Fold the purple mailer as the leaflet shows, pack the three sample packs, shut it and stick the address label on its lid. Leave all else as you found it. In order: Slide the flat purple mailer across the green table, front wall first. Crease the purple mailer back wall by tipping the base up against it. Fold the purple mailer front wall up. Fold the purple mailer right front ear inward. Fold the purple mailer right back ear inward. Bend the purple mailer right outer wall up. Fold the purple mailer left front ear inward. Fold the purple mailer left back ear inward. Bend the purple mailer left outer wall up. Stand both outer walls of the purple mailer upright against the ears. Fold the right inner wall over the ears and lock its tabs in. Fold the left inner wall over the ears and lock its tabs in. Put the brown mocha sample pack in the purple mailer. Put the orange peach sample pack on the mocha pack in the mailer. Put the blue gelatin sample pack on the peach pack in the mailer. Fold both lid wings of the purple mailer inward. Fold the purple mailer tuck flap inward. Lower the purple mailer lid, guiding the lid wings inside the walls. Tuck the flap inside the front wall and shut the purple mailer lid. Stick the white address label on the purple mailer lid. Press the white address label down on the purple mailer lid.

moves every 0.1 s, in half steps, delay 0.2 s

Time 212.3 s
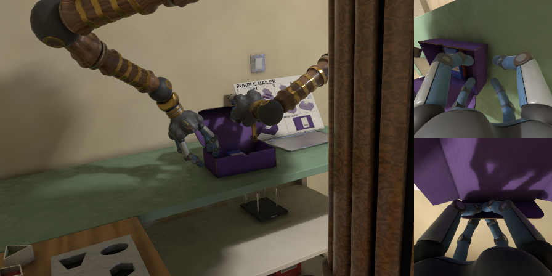C514 R524553587471505596432429483003t500488677i511498676m499511676r488500676e630500551 L489588547544589514461533414065t500543679i543499679m500458679r458500679e416474456

R503488498476500492500t500499500i501500500r499500500 Li502506500m496498500r498500500
R505484497467502490500t500498499i502500499m501501499r499500499e522468512 Li502507501m496498501
R506480494465502489500i502500499m501502499r499499499e523462514 Li503507501m496497501
R505478492464500488500t500494500i506500500m501507500r495499500e524464511 Lm496497502
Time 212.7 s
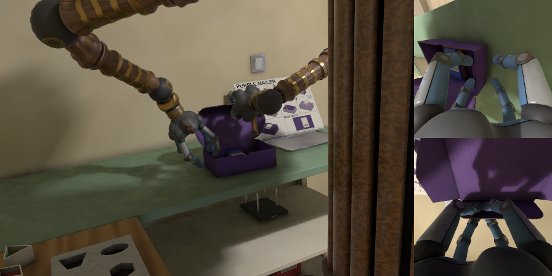C514 R524552586472519594429430492007t500486677i513498677m498513677r485501677e633498552 L489589547544589514461533414069t500546679i544499678m501457677r455500679e416475456

R506478491462500489500t500485502i513501502m502515501r486499501e522470508 Li503508502m495497502
R504478488462500489500t500477502i518502503m502521502r479499502e517468508 Li504508502m495496502
R505480482462500489500t500479501i521502502m501521502r479500502e512472507
R506480480465500489500t500483500i520501501m500519501r481500501e509474506 Lm494495503
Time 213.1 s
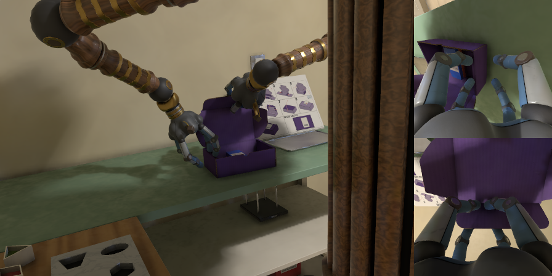C514 R525549584474543587424436509021t500479677i519498676m499520677r480500677e638490554 L489589547544589514461533414070t500546679i544499677m501456677r454500679e416474456

R509484480465500489500t500491501m500512501r489500501e508478505 Li505509503
R511486484463500490500e509482503
R516488492461498492500e518482503 Lm494494503
R522490500462496493500 L505514497
